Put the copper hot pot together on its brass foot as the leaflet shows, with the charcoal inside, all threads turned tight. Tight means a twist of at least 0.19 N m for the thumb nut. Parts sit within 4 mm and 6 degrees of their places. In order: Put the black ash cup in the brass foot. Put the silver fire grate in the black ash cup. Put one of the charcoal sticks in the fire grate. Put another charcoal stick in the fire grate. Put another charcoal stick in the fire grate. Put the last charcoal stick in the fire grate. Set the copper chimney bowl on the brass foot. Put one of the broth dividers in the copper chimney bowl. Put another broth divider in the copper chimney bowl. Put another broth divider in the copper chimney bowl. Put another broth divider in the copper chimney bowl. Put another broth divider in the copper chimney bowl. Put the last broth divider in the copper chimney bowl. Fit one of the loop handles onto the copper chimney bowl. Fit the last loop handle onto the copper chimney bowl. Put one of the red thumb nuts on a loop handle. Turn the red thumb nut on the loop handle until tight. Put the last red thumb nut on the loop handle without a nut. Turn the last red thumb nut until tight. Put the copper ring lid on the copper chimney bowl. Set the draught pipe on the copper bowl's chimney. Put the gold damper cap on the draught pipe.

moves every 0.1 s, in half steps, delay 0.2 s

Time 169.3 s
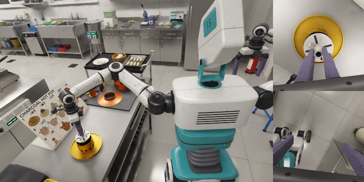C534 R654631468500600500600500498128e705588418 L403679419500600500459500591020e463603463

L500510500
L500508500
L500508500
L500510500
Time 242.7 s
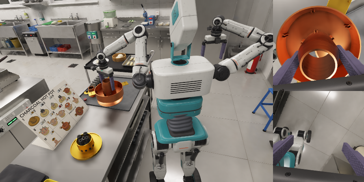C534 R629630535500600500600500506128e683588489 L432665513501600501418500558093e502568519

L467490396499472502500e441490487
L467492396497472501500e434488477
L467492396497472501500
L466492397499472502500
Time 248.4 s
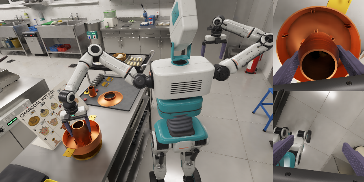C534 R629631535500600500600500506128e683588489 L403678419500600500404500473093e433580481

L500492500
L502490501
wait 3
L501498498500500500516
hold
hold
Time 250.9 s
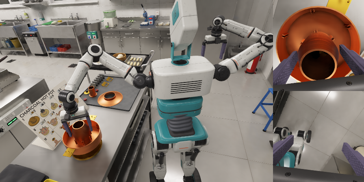C534 R629631535500600500600500506128e683588489 L403677419500600500404500473109e433580481

L500416500
L500422500500500500460
L500452500500500500460
L500482500500500500460
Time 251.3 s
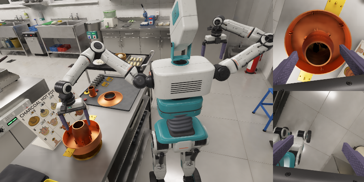C534 R629631535500600500600500506128e683588489 L403662419500600500404500473109e436576484

L500498500
hold
L500500500500500500460
L500500500500500500460
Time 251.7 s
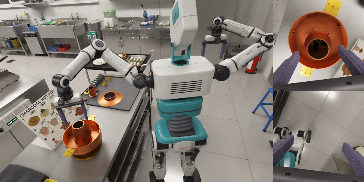C534 R629631535500600500600500506128e683588489 L403655419500600500404499473090e438575485

L500500500500500500460
L500500500500500500460
L500500500500500500464
hold
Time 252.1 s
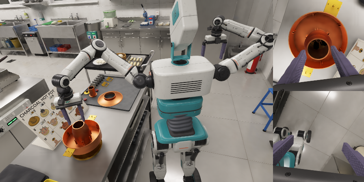C534 R629631535500600500600500506128e683588489 L403655419500600500404499473054e438575485

hold
hold
B507500493
B519500482
B533499470
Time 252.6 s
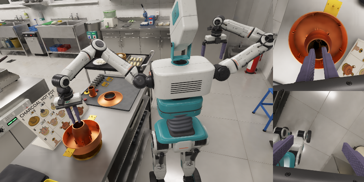C534 R629631535500600500600500506128e683588489 L403655419500600500404499473018e438575485

L499498509500502500500 B545498459
R502502504 B553498450
L502500504 B559497445
R501500498 L502500501 B562497443
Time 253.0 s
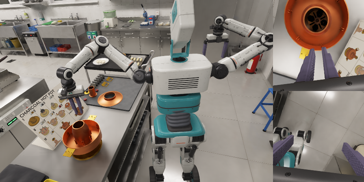C534 R635630541500600501600500498128e686588491 L400655445500600500402500481018e440575507

B561497443
B557497446
B550497452
B541498461
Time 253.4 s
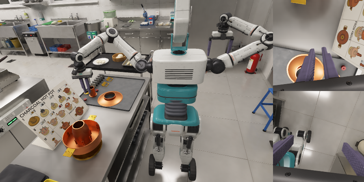C534 R649631553500600500598500481128e690588495 L401655499500600500400500499018e451575553

B529499472
R498498499 B516500485
L497502493
hold
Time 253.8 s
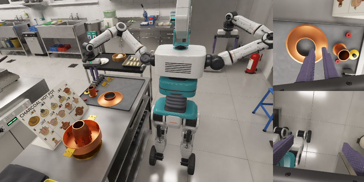C534 R661631560500600500595500469128e694588497 L408655536500600500401500511018e464575584

hold
hold
R501502503
hold
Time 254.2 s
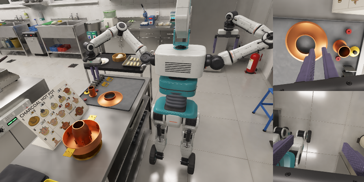C534 R661630560500600500595500468128e694588497 L408656537500600500401500512018e465575585

hold
L498506518500510500500
L495514540500520500500
L490522565500534500500
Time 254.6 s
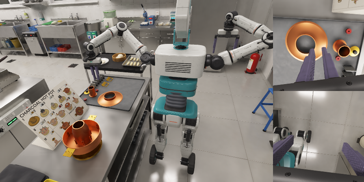C534 R661631560500600500595500468128e694588497 L408655537500600500401500512018e465575585

L485530586500546500500
L484536605500556500500
L482540616500562500500
L482542620500564500500
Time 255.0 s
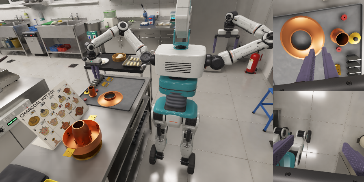C534 R661631560500600500595500468128e694588497 L406660551500600500406500535018e468575589

L482542620502564501500
L482540620502564501500
L482540620502564501500
L482542620502564501500e483526508
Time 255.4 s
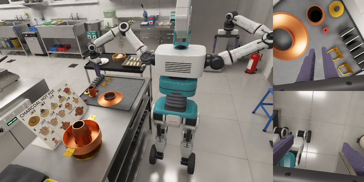C534 R661631560500600500595500468128e694588497 L402668573500600499429501570018e471578594

L482542620502564501500
L480542619503564499500
L481542617503562499500
L482538609502558501500
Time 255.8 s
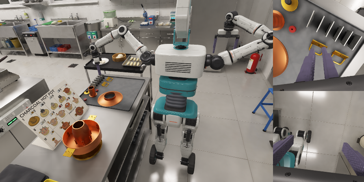C534 R661631560500600500595500468128e694588497 L397678603500600499477501597018e467585597

L484532595502550501500
L487524569502536501500
L491516542502524501500
L495508521503512499500
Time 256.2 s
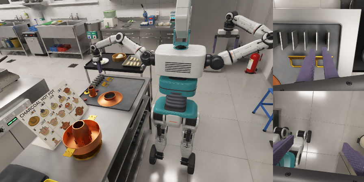C534 R661631560500600500595500468128e694588497 L394686626500600499520501598018e460599599

hold
hold
hold
hold
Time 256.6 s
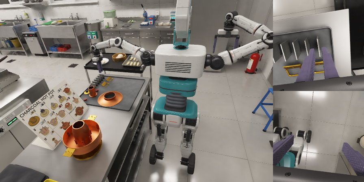C534 R661631560500600500595500468128e694588497 L392689632500600500531500595018e457606598

L499514502
L499528502
L498540499
L500542500
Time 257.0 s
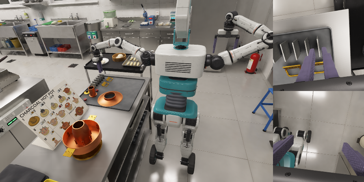C534 R661631560500600500595500468128e694588497 L392690632500600500531500595018e457606598

L500536500
L499526502
L500512500
hold
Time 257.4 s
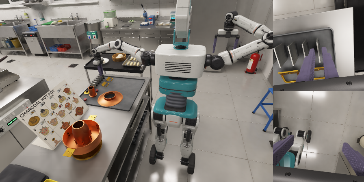C534 R661631560500600500595500468128e694588497 L392698632500600500531500595018e456611598

L500500500
L499500502500500500482
hold
hold
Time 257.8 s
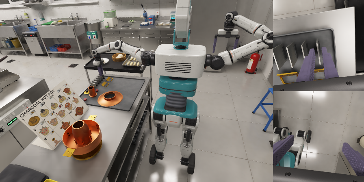C534 R661631560500600500595500468128e694588497 L392700632500600500531500595018e456612598

hold
hold
hold
hold
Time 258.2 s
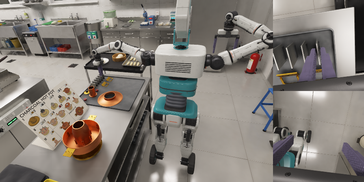C534 R661631560500600500595500468128e694588497 L392700633500600500531500595002e456613598

hold
L500484500
L501464498
L507442493500504500500
L514430483499508502500
